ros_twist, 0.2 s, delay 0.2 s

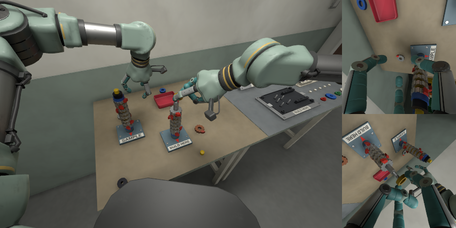R 469 17 264, 31 67 -67, 28 61 74, 35, tips 0 28 102, 22 11 152, -22 11 152. L 583 213 197, 22 26 -94, -59 -73 -34, 61, tips 0 39 147, 34 -19 147, -33 -19 146. Base. Head 7 45. Camera 106 10 550, 70 9 -71, 13 -99 0

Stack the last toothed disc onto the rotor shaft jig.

right_twist: {linear: {x: 0.003, y: 0.002, z: -0.001}, angular: {x: -0.01, y: -0.02, z: 0.01}}
right_gripper: {position: 0.021}
right_thumb: {thumb_x: 0.000, thumb_y: 0.000, thumb_z: 0.000}
right_index: {index_x: 0.000, index_y: 0.000, index_z: 0.000}
right_middle: {middle_x: 0.000, middle_y: 0.000, middle_z: 0.000}
left_twist: {linear: {x: 0.022, y: 0.117, z: -0.118}, angular: {x: -0.23, y: 0.12, z: 0.62}}
left_gripper: {position: 0.062}
left_thumb: {thumb_x: 0.000, thumb_y: 0.000, thumb_z: 0.000}
left_index: {index_x: 0.000, index_y: 0.000, index_z: 0.000}
left_middle: {middle_x: 0.000, middle_y: 0.000, middle_z: 0.000}
cmd_vel: {linear: {x: 0.000, y: 0.000}, angular: {z: 0.00}}
head: {pan: 0.00, tilt: 0.00}
